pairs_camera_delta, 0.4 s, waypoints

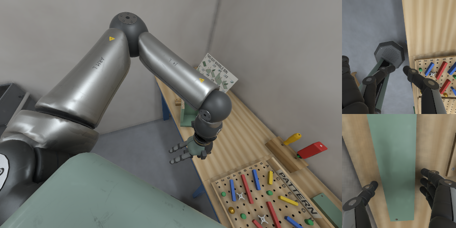R 792 512 546, 0 64 77, -95 25 -21, 97, tips 0 -58 145, 23 56 147, 0 56 147, -23 56 147. L 104 178 536, -1 64 77, 100 -6 6, 16, tips 0 18 145, 23 -103 129, 0 -16 147, -23 -102 129. Base. Camera 775, 0 -64 -77

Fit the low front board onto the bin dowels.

R: position x=+0 y=+5 z=+6 rotation rx=+0.0 ry=+0.1 rz=-0.1 grip=+1 thumb thumb_x=+0 thumb_y=+0 thumb_z=+0 index index_x=+0 index_y=+0 index_z=+0 middle middle_x=+0 middle_y=+0 middle_z=+0 ring ring_x=+0 ring_y=+0 ring_z=+0 | L: position x=+0 y=+0 z=+0 grip=-1 thumb thumb_x=+0 thumb_y=+0 thumb_z=+0 index index_x=+0 index_y=+0 index_z=+1 middle middle_x=+0 middle_y=+0 middle_z=+0 ring ring_x=+0 ring_y=+1 ring_z=+0 | base forward=+0 left=+0 turn_left=+0.0
